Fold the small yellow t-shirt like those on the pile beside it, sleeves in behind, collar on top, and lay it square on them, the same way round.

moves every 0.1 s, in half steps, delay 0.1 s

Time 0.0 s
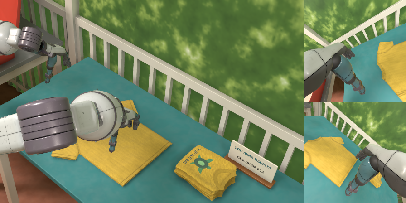C541 R485787524500600500547500588119t521486652i530630654m506630655e449666412 L409789621501600500453501412119t522514652i530370654m506370654e288760630

hold
B500499499
B501496498
B502491496
B504486495
B505481492
B506477490
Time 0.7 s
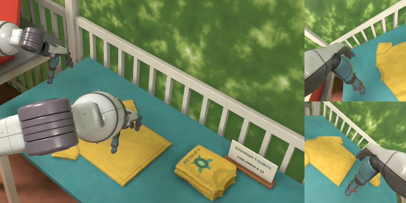C541 R488787521500600500548500588119t521486652i530630654m506630655e451665410 L413789619501600500452501412119t522514652i530370654m506370654e292760630

B506474488
B507471488
B508468486
B508465485
B509462484
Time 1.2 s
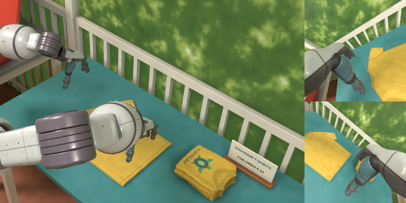C541 R504787511500600500551500586119t521486652i530630654m506630655e462665401 L433789612501600500448501414119t522514652i530370654m506370654e312760627

B509460483
B510460483
B510460482
B510460483
B509460483
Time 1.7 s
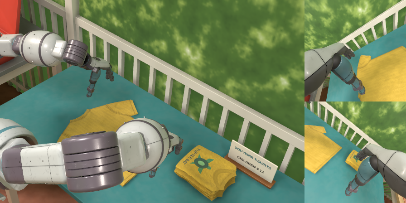C541 R528787492500600500557500582119t521486652i530630654m506630655e480666383 L464789597501600500443501418119t522514652i530370654m506370654e348760620

B509461483
B509462484
B508465485
B508468486
B507471487
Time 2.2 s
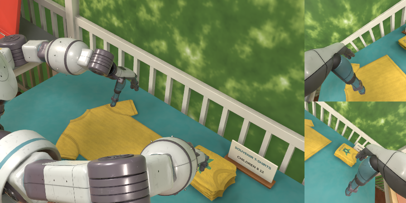C541 R547787476500600500561500579119t521486652i530630654m506630655e491666372 L488789584501600500439501421119t522514652i530370654m506370654e370760614

B506474489
B505478491
B504483492
B503487494
B502492496
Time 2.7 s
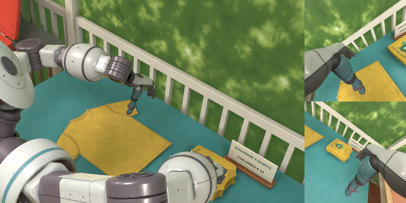C541 R559788463500600500564500577119t521486652i530630654m506630655e500666362 L505789574501600500436501424119t522514652i530370654m506370654e387760609

hold
hold
hold
hold
R500502498
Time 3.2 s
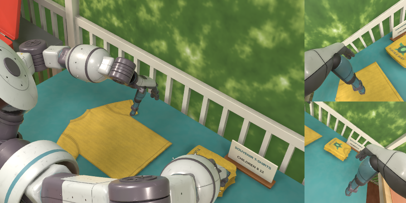C541 R560787462500600500565500576119t521486652i530630654m506630655e501665360 L507789573501600500435501424119t522514652i530370654m506370654e390760608

R498506498e503510493
R496510499502500502500e507518485
R492514500502498502500e510528479
R490516500502498502500e511534476
R486520501501498504500e511542472
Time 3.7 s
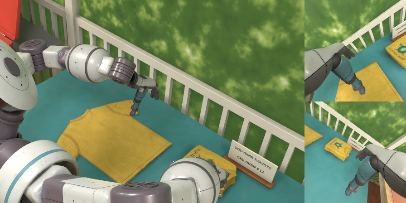C541 R560789461499600501564500577119t521486652i530630654m506630655e502669357 L507789573501600500435501424119t522514652i530370654m506370654e390760608

R483524503501498504500e516550468
R480528507501496504500e518558467
R478530510501494504500e522564468
R475532516501492506500e526574468
R472532521501492506500e528580471
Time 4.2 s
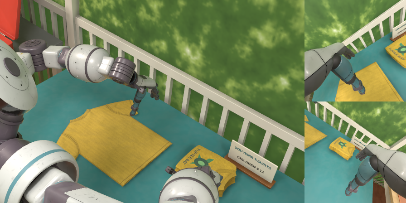C541 R555795463495600502562502578119t521486652i530630654m506630655e506682349 L507789573501600500435501424119t522514652i530370654m506370654e390760608

R467534526501492506500e531586475
R464534532501490504500e532588480
R462530538502488502500e535592486
R459530543502486502500e538596495
R456526549502484502500e538598501
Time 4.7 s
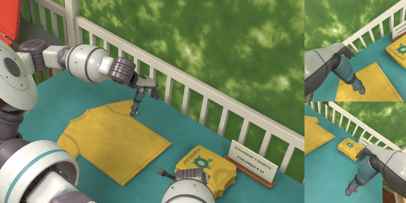C541 R546803469491600502555503583119t521486652i530630654m506630655e514703343 L507789573501600500435501424119t522514652i530370654m506370654e390760608

R454524552502482502500e541598512
R453520554500482502500e542594516
R453516556500482500500e542590524
R453512558500482498500e542586534
R452506560500480498500e542580536
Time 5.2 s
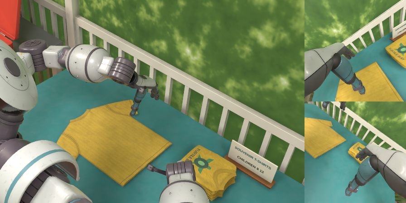C541 R533809484490599501540503591119t521486652i530630654m506630655e527732348 L507789573501600500435501424119t522514652i530370654m506370654e390760608

R451504558500480498500
R453500556501482496500
R456496553501482494500
R458494549501482494500e532550547
R461492546501484494500
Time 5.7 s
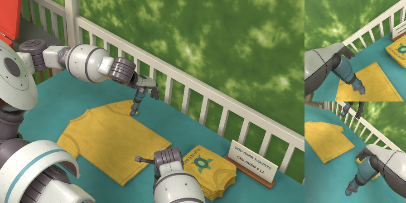C541 R523810497493600500526502596119t521486652i530630654m506630655e534747358 L507789573501600500435501424119t522514652i530370654m506370654e390760608

R464492542501484494500
R465494536501486494500
R472492529501488494500e519520540
R477492524501490496500
R482492519501492496500
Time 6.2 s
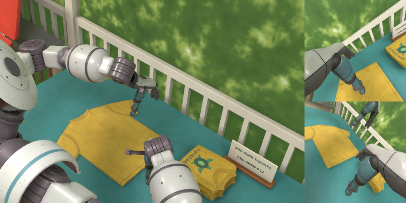C541 R514808507499600500513500599119t521486652i530630654m506630655e541756371 L507789573501600500435501424119t522514652i530370654m506370654e390760608

R487496514
R492498509500498498500
R497500504500498500500
hold
R500500500
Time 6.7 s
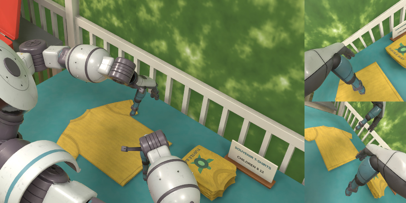C541 R511807510500600500509500600119t521486652i530630654m506630655e543758374 L507789573501600500435501424119t522514652i530370654m506370654e390760608

hold
Rt500501500i500499500m500499500 Lt500499500i500501500m500501500
R495502503t500504501i500496501m500496500 L486502497500504500500t500496501i500504501m500504500
R491504506t500507501i500493501m500493500 L465506493500510500500t500493501i500507501m500508500
R486506510500498500500t500509501i500491501m500490500 L447510490500516500500t500491501i500509501m500510500
R482506511t500510500i500490500m500489500 L439512491500518500500t500490500i500510500m500510500
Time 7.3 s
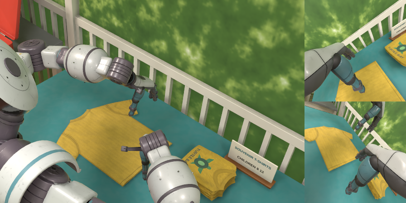C541 R511807510500600500509500600115t522491653i530625655m506626654e543759375 L504790572501600500433501426114t522509653i530375655m506374654e387761609

R481508513500496500500t500510500i500491500m500489500 L437514490500520500500t499490500i500509500m500510500
R481510515t500510500i500491500m500490500 L435516488498520502500t499490500i500509500m500511500e426504513
R481512515500496500500t500510500i500490500m500490500 L433518488498522502500t500490500i500510500m500511500
R479512512t500511500i500490500m500489500 L429518487498524502500t500489500i500511500m500511500
R479514512500496500500t500511500i500490500m500489500 L427522486498526500500t500489500i500510500m500510500
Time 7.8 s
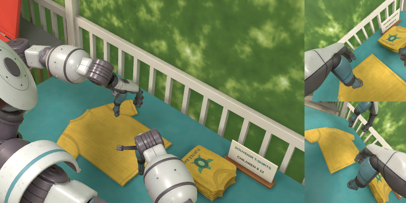C541 R506810513500600500506500600082t522507653i530609655m506609654e544763380 L488793569501600501421501439081t521493653i530391655m506392654e369763612

R479514514t500510500i500490500m500489500 L425522486500526500500t500490500i500510500m500511500
R479518514500496498500t500510500i500489500m500489500 L425526486500526502500t500490500i500510500m500511500e406502501
R479518514t500509500i500489500m500489500 L428526484498528502500t500492500i500505500m500505500e405498497
R481520513500496500500t500509500i500494500m500495500 L430528485498528502500t500498500i500505500m500504500e404500492
R479520512t500502500i500496500m500496500 L429530487498528500500t500498500e403504486
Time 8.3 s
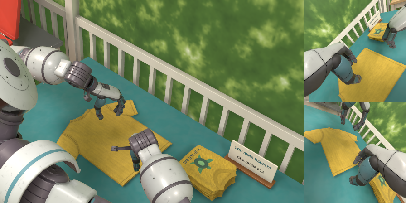C541 R501814517500600500504500600048t522523653i530591655m506591655e545768385 L469799565501600501409501459050t521477653i530407655m506408654e346765612

R481520513500496500500t500503500 L431532487498530500500i500503500e403496484
R481522513500496500500t500501500i500497500 L433534488498530502500t500501500i500500499
R483522513500496500500t500499500i500499500 L437534488498530502500t500499500
R484524511500496500500t500501500 L441536487498530502500i500499500
R484524509500496500500t500502500 L443536487500530500500t500498500
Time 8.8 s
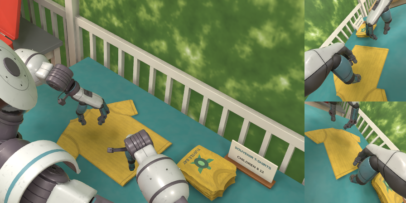C541 R496819520500600500500500600040t522527653i530587655m506587655e546774390 L452807561500600500401500484047t521477653i530410654m506409654e322764608

R484524507500496500500 L447536488500530500500
R486524508500496500500 L449538488498530500500
R486524508500496500500 L455538490498528502500
R488524508500496500500 L459538492498526502500
R491526506 L463538493500522502500
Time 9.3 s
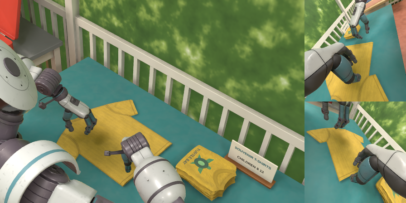C541 R492825522500600500497500600038t522529653i530587655m506587655e545778394 L439817558500600501401500511045t521475653i530409655m506410654e305763602

R491526504500498500500e499510508 L465538491500520500500
R491526504500498498500e499508508 L467538490498518500500
R491524504 L471540493498516500500
R491526504500498500500 L473542493500514502500
R493528503 L477540494500514500500
